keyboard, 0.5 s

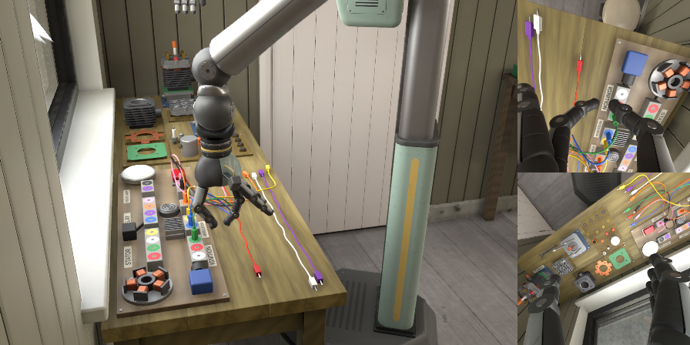R -189 232 1641, 0 100 0, -24 0 -97, 126, tips 0 -75 145, 23 74 147, 0 74 147, -23 74 147. L -83 563 971, 1 100 -3, -93 0 -37, 13, tips 0 16 145, 23 -100 132, 0 -14 147, -23 -103 129. Base. Camera 686, 0 43 90, 100 1 0

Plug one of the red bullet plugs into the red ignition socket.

L> d60 f31 w7 k13 e8 l4
